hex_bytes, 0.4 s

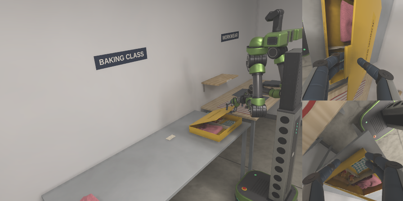R 931 871 2055, -25 96 -9, 14 -6 -99, 59, tips 0 -39 146, 12 38 147, -12 38 147. L 681 805 1835, -38 83 40, -57 -55 61, 22, tips 0 20 145, 12 -20 147, -12 -20 147. Base. Camera 1040, -3 32 95, 99 10 0

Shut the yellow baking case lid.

80080080080080080086B80080080080080080080080080080659C9CC73080F7F7D5680080080080080080080080E803800800800
